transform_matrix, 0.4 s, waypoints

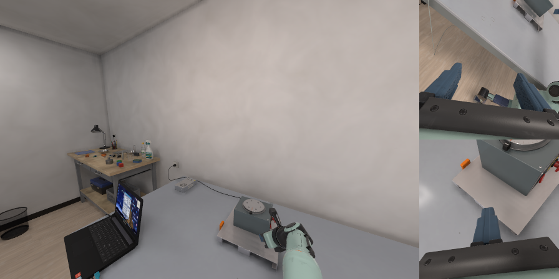R 107 -676 176, 55 -46 -70, -61 -79 4, 0. L 356 40 213, 2 -79 -61, -89 -29 35, 94. Camera 12 -78 725, 53 -83 -17, -84 -54 0
right matrix: 0.571 -0.607 0.553 0.107 -0.401 -0.794 -0.458 -0.676 0.717 0.040 -0.696 0.176; gripper: 0.000
left matrix: 0.455 -0.890 0.022 0.356 -0.534 -0.292 -0.794 0.040 0.713 0.349 -0.608 0.213; gripper: 0.094

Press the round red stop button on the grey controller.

right matrix: 0.326 -0.790 0.520 0.013 -0.367 -0.612 -0.701 -0.812 0.872 0.038 -0.489 0.147
left matrix: 0.455 -0.890 0.022 0.356 -0.534 -0.293 -0.793 0.040 0.713 0.349 -0.608 0.213
